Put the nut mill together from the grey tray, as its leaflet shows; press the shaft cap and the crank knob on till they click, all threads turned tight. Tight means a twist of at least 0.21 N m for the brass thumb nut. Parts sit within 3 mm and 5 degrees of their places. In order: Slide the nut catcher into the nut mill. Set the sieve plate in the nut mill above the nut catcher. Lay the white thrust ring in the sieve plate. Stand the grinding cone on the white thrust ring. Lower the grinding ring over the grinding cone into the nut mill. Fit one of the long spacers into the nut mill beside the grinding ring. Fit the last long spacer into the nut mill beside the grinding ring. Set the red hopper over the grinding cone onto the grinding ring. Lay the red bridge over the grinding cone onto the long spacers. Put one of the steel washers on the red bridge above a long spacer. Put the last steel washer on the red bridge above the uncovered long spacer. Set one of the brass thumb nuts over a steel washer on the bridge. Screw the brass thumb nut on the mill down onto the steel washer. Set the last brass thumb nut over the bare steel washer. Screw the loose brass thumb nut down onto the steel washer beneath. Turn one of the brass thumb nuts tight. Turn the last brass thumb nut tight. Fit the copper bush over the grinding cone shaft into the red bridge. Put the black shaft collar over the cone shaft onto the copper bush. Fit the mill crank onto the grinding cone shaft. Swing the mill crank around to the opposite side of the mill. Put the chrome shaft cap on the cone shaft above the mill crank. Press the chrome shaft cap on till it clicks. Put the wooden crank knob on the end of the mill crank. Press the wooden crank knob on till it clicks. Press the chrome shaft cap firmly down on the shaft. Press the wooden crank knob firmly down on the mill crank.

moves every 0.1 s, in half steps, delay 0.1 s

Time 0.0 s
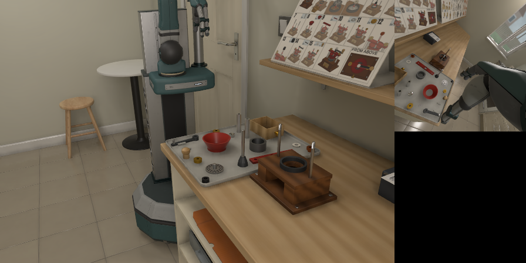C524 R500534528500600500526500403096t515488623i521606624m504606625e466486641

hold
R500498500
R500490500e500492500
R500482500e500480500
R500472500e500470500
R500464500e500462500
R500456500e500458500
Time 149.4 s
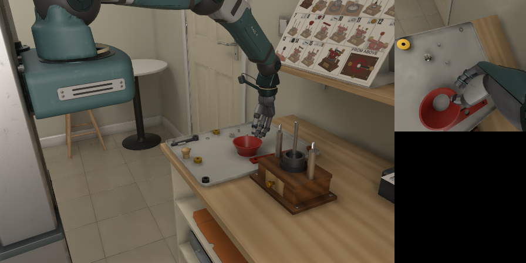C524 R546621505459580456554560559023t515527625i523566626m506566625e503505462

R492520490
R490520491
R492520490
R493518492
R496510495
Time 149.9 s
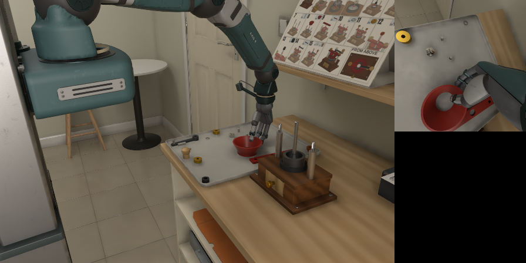C524 R544626502459580456554560559023t515527625i523566626m506566625e503507462

hold
hold
Rt500506500i500494500m500496501
hold
Rt500506500i500493499m500495500
Rt500505500i500493500m500494500
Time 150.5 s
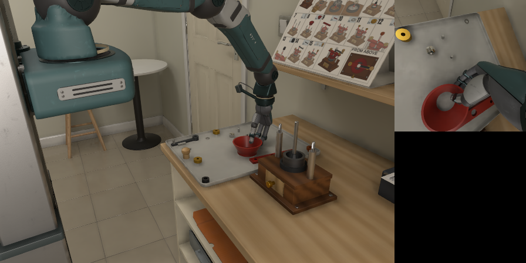C524 R544626502459580456554560559014t515532625i524561626m506562626e503507462

Rt500505500i500494500m500494500
Rt500505500i500494500m500494500
Rt500505500i500494500m500494500
Rt500502499i500498499
Rt501510496i499494497m500496497
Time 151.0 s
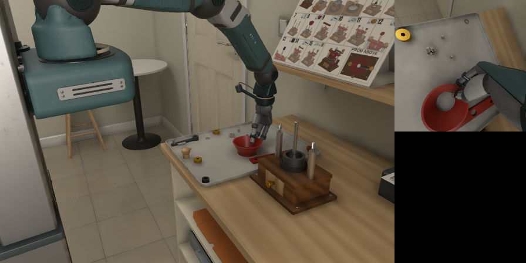C524 R544626502459580456554560559002t515537625i524554627m506554626e503507462

Rt502520492i497491496m499493495
Rt503527488i497487494m499490493
Rt503525489
Rm499489494
hold
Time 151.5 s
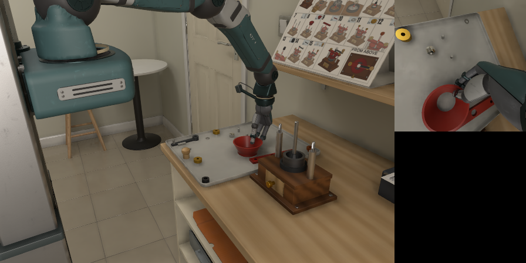C524 R544626502459580456554560559000t515539624i525552625m506554625e503507462

hold
R500488500
R500478500
R500472500
R500472500
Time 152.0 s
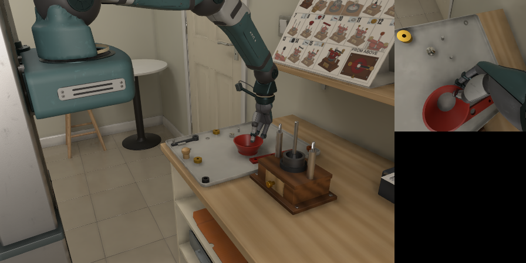C524 R544623502459580456554560559000t515539624i525552625m506554625e503504462

R500474500
R500480500
R500488500
hold
hold
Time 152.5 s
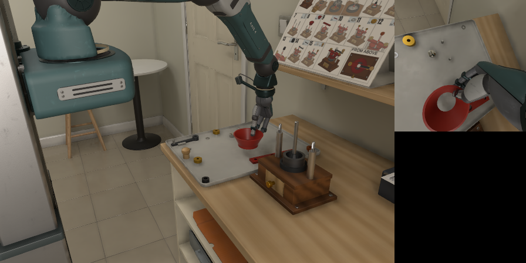C524 R544618503459580456554560559000t515539624i525552625m506554625e503500462

hold
hold
R499468498
R501436497
R506416492500504500500
R508416480498508501500t504525489i495487495
